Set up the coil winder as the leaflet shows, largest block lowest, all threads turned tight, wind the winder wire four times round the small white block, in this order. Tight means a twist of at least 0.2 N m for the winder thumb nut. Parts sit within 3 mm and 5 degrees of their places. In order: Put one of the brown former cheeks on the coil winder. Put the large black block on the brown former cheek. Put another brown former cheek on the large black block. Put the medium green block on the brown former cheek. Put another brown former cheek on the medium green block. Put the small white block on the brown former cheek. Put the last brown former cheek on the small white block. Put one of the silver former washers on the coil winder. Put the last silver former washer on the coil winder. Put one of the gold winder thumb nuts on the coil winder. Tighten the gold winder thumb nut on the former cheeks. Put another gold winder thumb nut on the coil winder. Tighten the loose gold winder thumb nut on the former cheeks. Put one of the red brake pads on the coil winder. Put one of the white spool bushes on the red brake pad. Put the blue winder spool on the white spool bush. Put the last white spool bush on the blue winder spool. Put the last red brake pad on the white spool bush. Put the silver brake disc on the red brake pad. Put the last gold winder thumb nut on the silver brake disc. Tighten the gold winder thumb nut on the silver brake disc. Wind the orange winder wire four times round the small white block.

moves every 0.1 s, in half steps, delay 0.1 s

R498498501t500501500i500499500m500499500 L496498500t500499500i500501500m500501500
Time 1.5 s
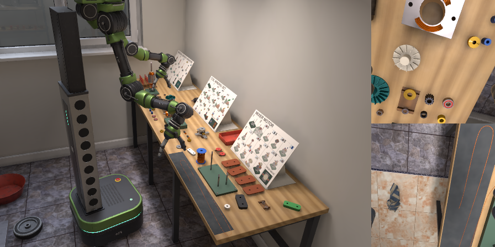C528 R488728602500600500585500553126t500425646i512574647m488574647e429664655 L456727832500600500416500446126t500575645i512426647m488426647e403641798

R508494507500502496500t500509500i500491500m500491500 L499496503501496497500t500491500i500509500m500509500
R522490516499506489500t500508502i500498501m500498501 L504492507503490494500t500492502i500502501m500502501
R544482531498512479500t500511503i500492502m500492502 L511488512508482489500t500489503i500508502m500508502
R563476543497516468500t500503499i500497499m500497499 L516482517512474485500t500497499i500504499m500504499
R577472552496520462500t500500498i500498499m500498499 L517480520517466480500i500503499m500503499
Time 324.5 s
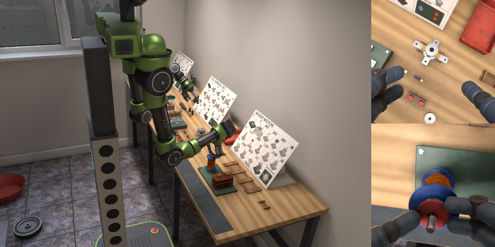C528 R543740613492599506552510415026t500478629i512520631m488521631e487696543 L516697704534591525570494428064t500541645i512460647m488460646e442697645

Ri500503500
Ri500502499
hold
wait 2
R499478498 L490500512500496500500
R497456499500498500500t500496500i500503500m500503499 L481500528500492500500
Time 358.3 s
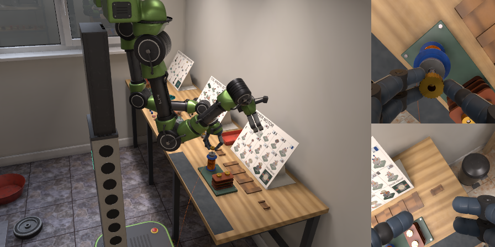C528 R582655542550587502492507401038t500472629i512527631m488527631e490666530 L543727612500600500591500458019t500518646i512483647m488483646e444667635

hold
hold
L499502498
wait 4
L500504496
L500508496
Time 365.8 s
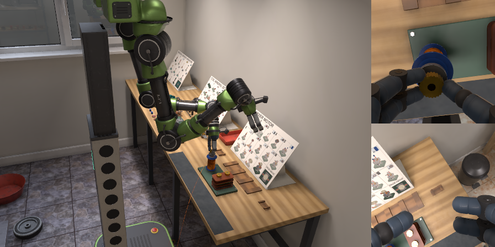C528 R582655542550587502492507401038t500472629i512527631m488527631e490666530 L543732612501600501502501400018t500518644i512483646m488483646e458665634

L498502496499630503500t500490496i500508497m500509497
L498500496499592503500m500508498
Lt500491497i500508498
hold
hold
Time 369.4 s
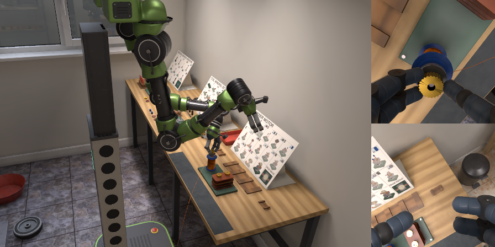C528 R582655542550587502492507401038t500472629i512527631m488527631e490666530 L543732612500600500434500425021t500520644i512481646m488482646e470661632

L500502496500372500500
L500500496497364499500
L501500497497360499500
L501500497499360498500t500499500
L501502497499360498500
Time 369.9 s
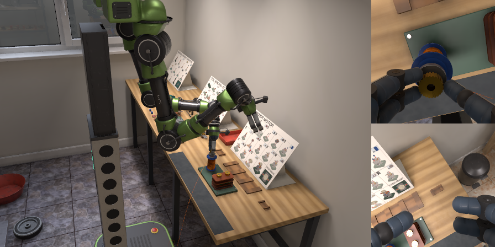C528 R582655542550587502492507401038t500472629i512527631m488527631e490666530 L543732612499600501510501400023t500520644i512480646m488481646e457665634

L501500497501364497500
L501500497501368497500
L504500498500390496500i500501500
L503500496500430496500t500491497i500508498m500507498
L501500497499486498500t500483493i500514495m500514495
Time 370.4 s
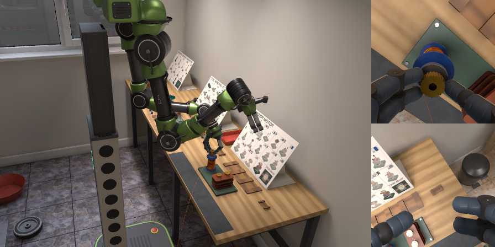C528 R582655542550587502492507401038t500472629i512527631m488527631e490666530 L543732612499600500586501448023t500521644i512481646m488481646e446667635

L498502496500546500500t500481492i500515494m500516494
L498502496500590500500t500483493i500514495m500514495
L498500496500618500500t500485494i500513496m500511496
L498500496499632498500i500512496
L498500496497640499500t500486495i500511496m500510497
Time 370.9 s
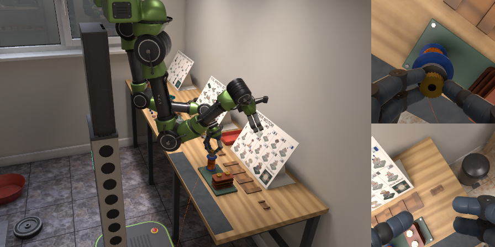C528 R582655542550587502492507401038t500472629i512527631m488527631e490666530 L543732612499600501570501429017t500518644i512483645m488485645e447667635

L498500496497642499500t500487495m500509497
L500500496497642499500i500510496
L498500496498640501500t500488496i500510497
L498500496498640501500m500508497
L498500496499628503500t500492497i500506498m500506498
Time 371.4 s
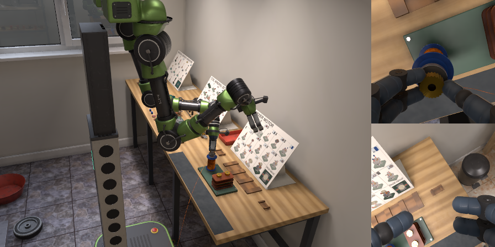C528 R582655542550587502492507401038t500472629i512527631m488527631e490666530 L543732612501600501482501402018t500518644i512483646m488484645e461664634

L500500496497586504500t500498500i500502500m500501500
L500500496499532503500t500501500i500499500m500499500
L500500496498464501500t500501500i500499500m500499500
L500502496500412500500
L500502496500380500500
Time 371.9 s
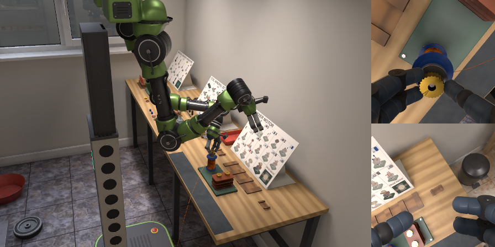C528 R582655542550587502492507401038t500472629i512527631m488527631e490666530 L543732612500600500438501422021t500520644i512482646m488482646e470661633

L500502496498366501500
L500500496498362501500
L501500497499362498500
L501500497499362498500m500502499
L501502497501362497500i500500499
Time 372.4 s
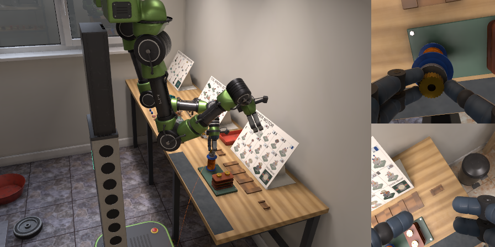C528 R582655542550587502492507401038t500472629i512527631m488527631e490666530 L543732612499600501522501402022t500520644i512481646m488481646e456665635

L501502497499366498500
L501500497501378497500t500503501i500499501m500499501
L500500496500414496500t500494499i500505499m500504499
L502500495500462496500t500485495i500512497m500511497
L500502496499524498500t500479491i500517494m500516494
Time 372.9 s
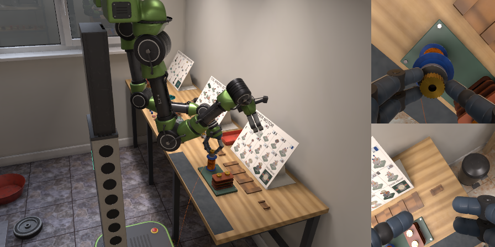C528 R582655542550587502492507401038t500472629i512527631m488527631e490666530 L543732612499600500589501454023t500521644i512481646m488482646e445667635

L498502496500574500500t500484493i500514495m500514495
L497502495500610500500t500485494
L497502495500628500500t500486495i500512496m500512496
L497500495499636498500t500487496i500510497m500511497
L497502495497638499500t500488496m500510497
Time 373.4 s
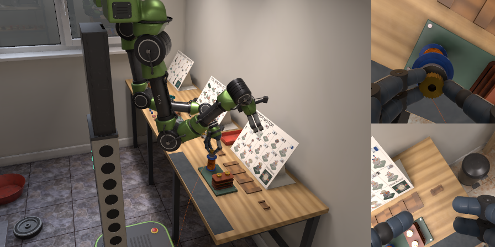C528 R582655542550587502492507401038t500472629i512527631m488527631e490666530 L543732612499600501561501421017t500518644i512484645m488484645e449667635

L497502495498640501500i500510497
L497502495498640501500t500489496i500509497m500509497
L498502496498640501500t500490497i500508497m500508497
L498502496499636503500t500491497
L498502496499604503500
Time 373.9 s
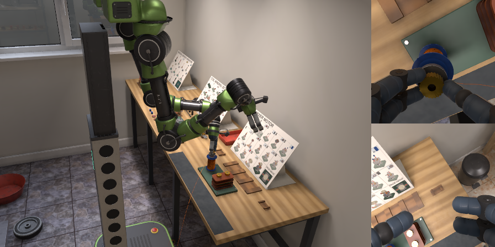C528 R582655542550587502492507401038t500472629i512527631m488527631e490666530 L543732612501600501469501405018t500518644i512484646m488483646e464663634

Lt500492498i500507498m500508498
hold
hold
L498502496500502500500
Lt500493498m500507498
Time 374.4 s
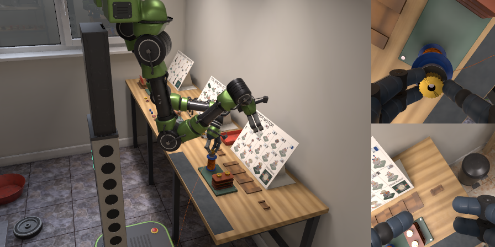C528 R582655542550587502492507401038t500472629i512527631m488527631e490666530 L543732612500600500431500428018t500518644i512483646m488483646e472660632

L500502496t500494498i500507498
Lt500495498i500506498
Lt500497499i500504499m500504499
L500502496502496499500t500499500i500501500m500501500
L500502496502478499500t500501500i500499500m500499500
L500502496502440499500t500502500i500498500m500498500
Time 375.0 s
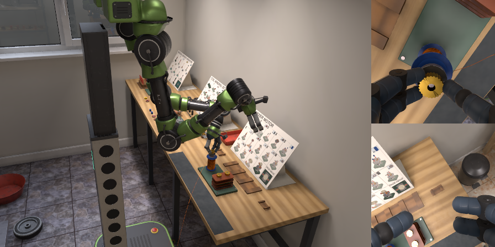C528 R582655542550587502492507401038t500472629i512527631m488527631e490666530 L543732612500600500430500428020t500519645i512482646m488482647e472660632

L501504497500402500500t500502500i500498500m500498500
L501504497500376500500
L501502497500364500500
L501500497499362498500
L501500497499360498500i500499500m500499500
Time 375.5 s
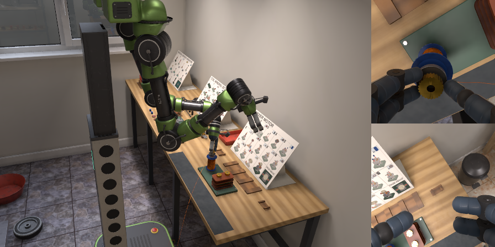C528 R582655542550587502492507401038t500472629i512527631m488527631e490666530 L543732612499600501485501401024t500521645i512480647m488479647e462664634

L501500497499360498500t500501500
L502500499499362498500i500499500
L502500499501366497500
L504500498500380496500t500497501i500503500m500504500
L503500496500418496500t500495499i500505499m500505499
